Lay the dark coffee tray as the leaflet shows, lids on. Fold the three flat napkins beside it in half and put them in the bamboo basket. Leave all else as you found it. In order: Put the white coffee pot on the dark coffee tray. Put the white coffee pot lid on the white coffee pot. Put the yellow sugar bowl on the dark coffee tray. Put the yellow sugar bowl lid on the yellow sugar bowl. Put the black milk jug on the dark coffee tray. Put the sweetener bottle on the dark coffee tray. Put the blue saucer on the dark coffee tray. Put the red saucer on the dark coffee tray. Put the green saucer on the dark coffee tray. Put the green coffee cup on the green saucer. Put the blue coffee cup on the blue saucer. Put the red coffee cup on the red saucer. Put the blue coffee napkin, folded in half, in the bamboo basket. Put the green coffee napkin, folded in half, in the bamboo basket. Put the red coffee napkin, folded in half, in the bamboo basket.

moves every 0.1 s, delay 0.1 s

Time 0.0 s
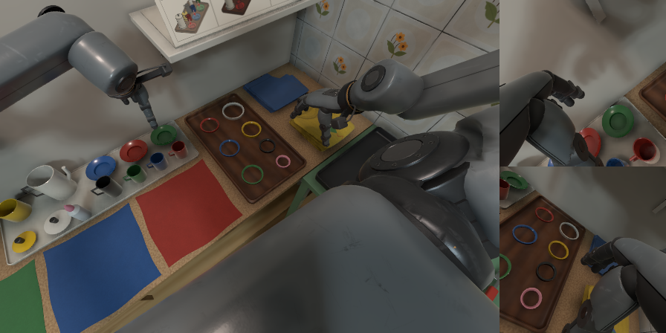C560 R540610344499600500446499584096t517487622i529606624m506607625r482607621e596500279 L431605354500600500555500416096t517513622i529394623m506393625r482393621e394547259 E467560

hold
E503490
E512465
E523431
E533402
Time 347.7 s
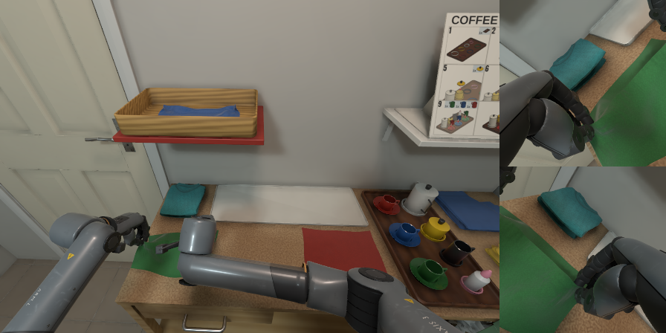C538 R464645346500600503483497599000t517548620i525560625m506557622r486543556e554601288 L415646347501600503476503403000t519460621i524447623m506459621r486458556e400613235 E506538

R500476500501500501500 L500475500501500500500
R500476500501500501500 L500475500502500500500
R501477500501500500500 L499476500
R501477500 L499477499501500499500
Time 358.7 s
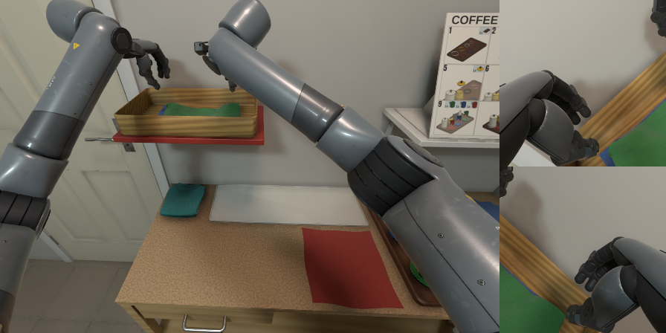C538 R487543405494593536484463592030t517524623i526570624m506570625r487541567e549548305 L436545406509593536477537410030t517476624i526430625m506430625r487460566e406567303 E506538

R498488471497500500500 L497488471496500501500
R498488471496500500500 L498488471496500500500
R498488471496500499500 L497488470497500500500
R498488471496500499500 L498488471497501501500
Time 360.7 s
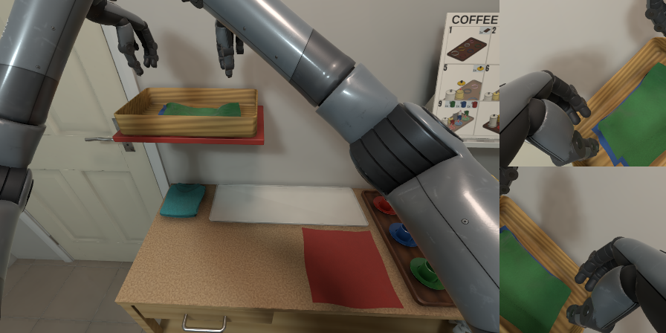C538 R487530389498599514483486598030t517524623i526570624m506570625r487541567e546536304 L436532390503599513475513404030t517476624i526430625m506430625r487460566e406553304 E506538

R501499499
B501500500
B509500500
B522500500
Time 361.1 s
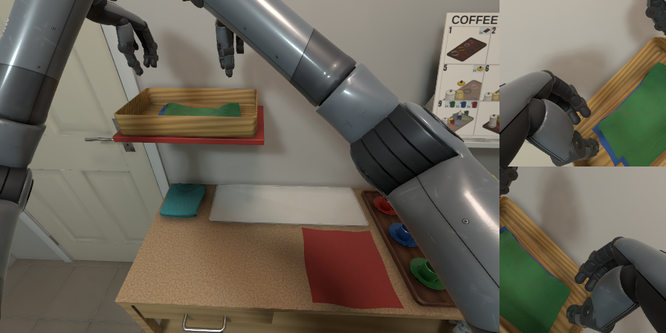C538 R487530389498599514483486598030t517524623i526570624m506570625r487541567e546536305 L436532390503599514475514404030t517476624i526430625m506430625r487460566e406554305 E506538

B532500500
B532500500
B522500499
hold
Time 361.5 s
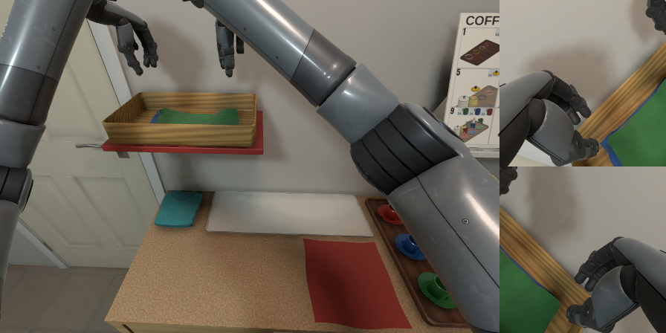C539 R487531389498599513483486598030t517524623i526570624m506570625r487541567e546536301 L436533390503599513475513404030t517476624i526430625m506430625r487460566e406553301 E506538

hold
hold
hold
hold
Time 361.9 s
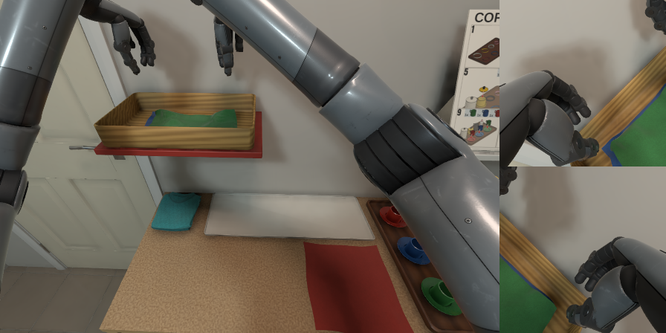C539 R487530386498599514483486598030t517524623i526570624m506570625r487541567e547537301 L436532387503599513475514404030t517476624i526430625m506430625r487460566e405554300 E506538

hold
hold
hold
hold
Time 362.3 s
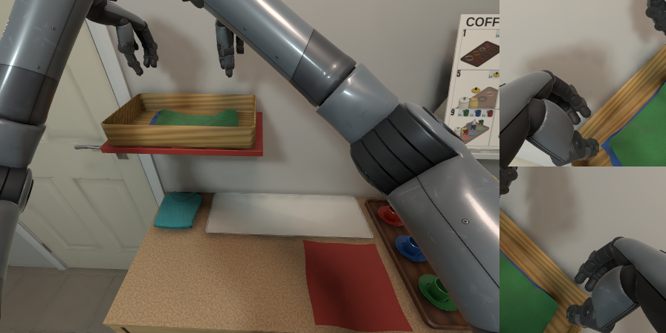C539 R487531389498599513483487598030t517524623i526570624m506570625r487541567e546536302 L436533390503599513475513404030t517476624i526430625m506430625r487460566e406553302 E506538

hold
R499500495 L500500495
R499508504 L500508504
R497517513499500500500 L500517512499500500500
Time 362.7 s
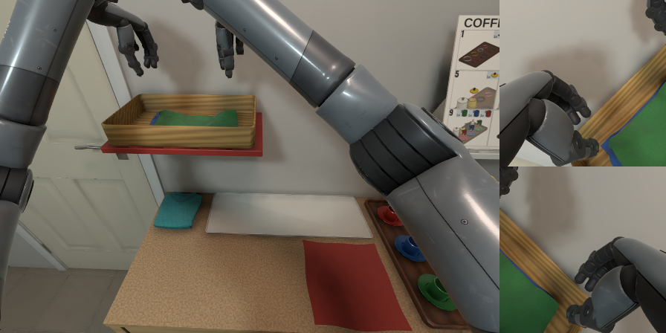C538 R487531389498599514483485598030t517524623i526570624m506570625r487541567e546537305 L436532391503599514475514404030t517476624i526430625m506430625r487460566e406554306 E506538

R495520515 L500521515
R494521511499500500500 L500522512
R495521508 L500521508
R497522506 L500521505499500501500
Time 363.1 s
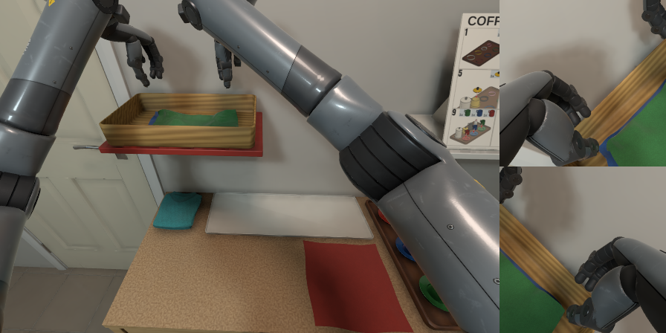C538 R485541394498599513483487598030t517524623i526570624m506570625r487541567e543540304 L436543396503599513475513404030t517476624i526430625m506430625r487460566e407558304 E506538

R498524506499500500500 L501524505
R499525505 L501525505
R500523503 L500523504
R500517501 L500516502499499500500
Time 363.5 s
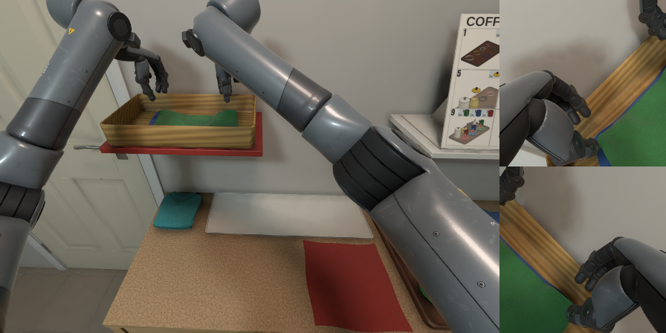C538 R484550396498599511483488598030t517524623i526570624m506570625r487541567e542544304 L436552397503599511475512404030t517476624i526430625m506430625r487460566e406562303 E506538

R501511500499500499500 L501510500
R501505500 L501505499500500500500
R500502500500500500500
hold
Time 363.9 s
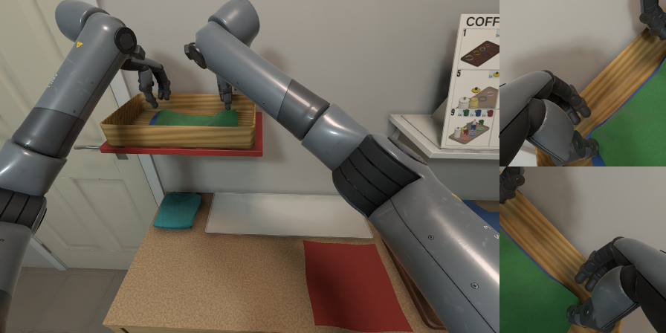C538 R484554397499599511483489598030t517524623i526570624m506570625r487541567e543547305 L436556398502599511476511404030t517476624i526430625m506430625r487460566e405565303 E506538

L500500500
hold
R501502502 L501503502499500500500
R501506504499500500500 L501507504
R500509506498500500500 L501509505499500500500
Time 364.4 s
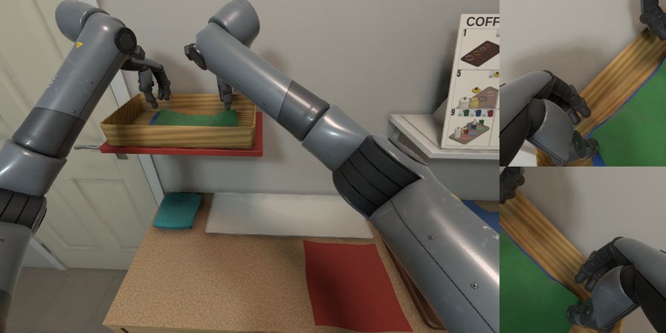C538 R484555398498599511483489598030t517524623i526570624m506570625r487541567e543547305 L436557399503599510476510404030t517476624i526430625m506430625r487460566e406566303 E506538

R500510506 L501511505498500501500
R501511504 L501511503
R501512502 L501511501
R501512501 L501511500
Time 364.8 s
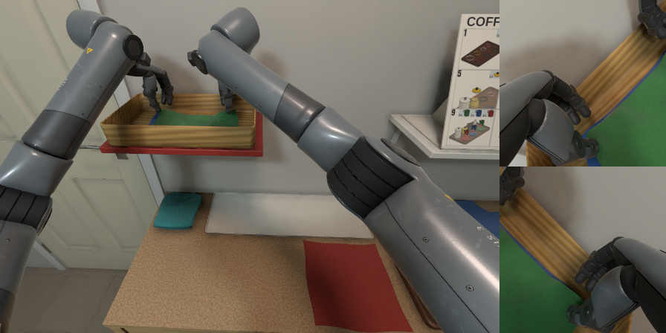C538 R485560399498600509483491598030t517524623i526570624m506570625r487541567e542549304 L437561400502600508476508403030t517476624i526430625m506430625r487460566e407567303 E506538

R500510500499500500500 L500511500
R500508499 L500508500
R500506499 L500505500
hold
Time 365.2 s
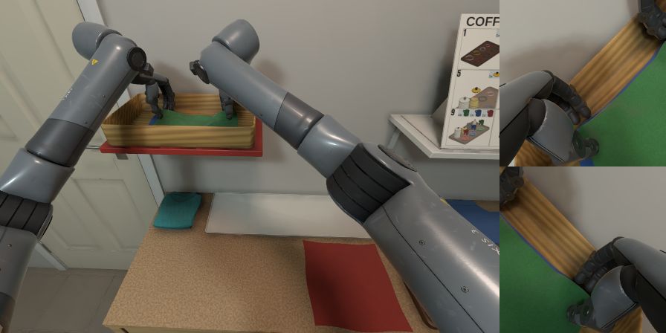C538 R484563400498600508483492598030t517524623i526570624m506570625r487541567e542550304 L437565400502600508476508403030t517476624i526430625m506430625r487460566e406569302 E506538

hold
hold
L500500500
Rt500502500i500498500m500497500 Lt500496500i500503500m500503500
R500500499t500505500i500496500m500495500 L500500499t500494500i499505500m500505500
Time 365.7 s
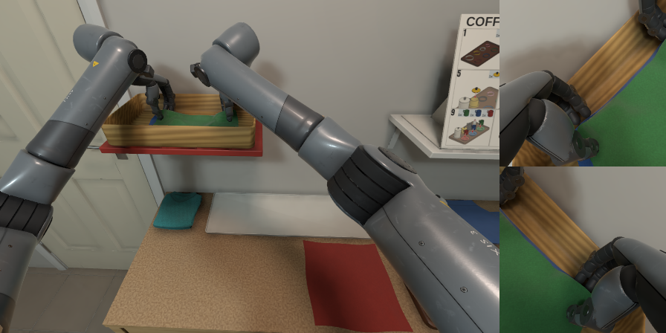C538 R485564400498600508483492598030t517524623i526570624m506570625r487541567e542551305 L437566400502600508476508403030t517476624i526430625m506430625r487460566e406569302 E506538

R500500498i500496500m500495500 L500501498i499506500m500505500
R500501497t500504500i500496500m500495500 L500501497t500495500i499506500m500505500
R500501496t500504500i500496500m500495500 L500500497t500495500i499506500m500505500
R500500496t500504500i500496500m500495500 L500500497t500495500i499506500m500505500
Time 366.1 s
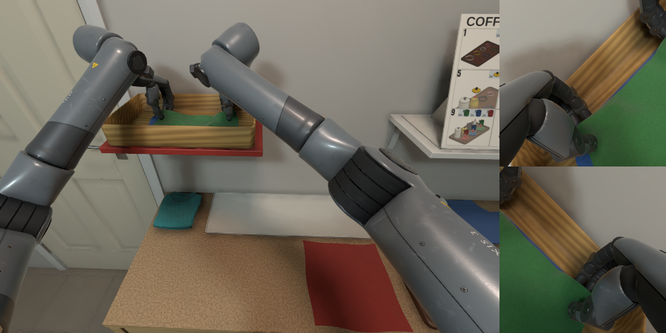C538 R484564399498600508483491598021t517528623i525566624m506564625r487541567e543552305 L437566400502600508476508403018t517470624i525436625m506435625r487460566e406570302 E506538

R500500497t500504500i500495500m500495500 L500500498t500495500i499506500m500505500
Rt500504500i500495500m500495500 L500500498t500495500i499506500m500505500
R500501498t500504500i500495500m500495500 Lt500494500i499507500m500505500
Rt500504500i500495500m500495500 L500501499t500494500i499507500m500505500
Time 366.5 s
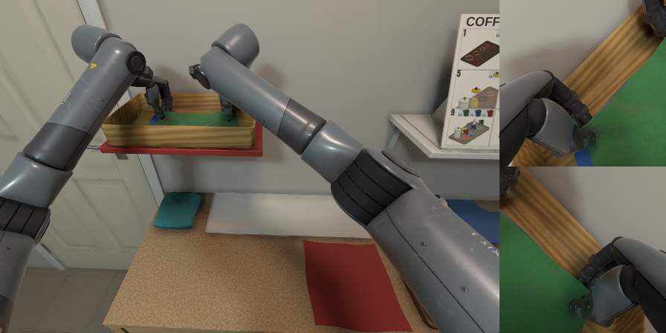C538 R484565398498600508483491598009t517533624i525561625m506558625r487541567e544553305 L437566399502600508476509403004t517464624i524444625m506442625r487460566e405570301 E506538

R500500500t500504500i499495500m500495500 Lt500494500i499507499m500505500
Rt500504500i499494500m500495500 Lt500493499m500505500
Rt500505500i499494500m500494500 Lt500495499i500504499m500506500
Rt500506499i499493499m500494499 Lt501496499m500506500
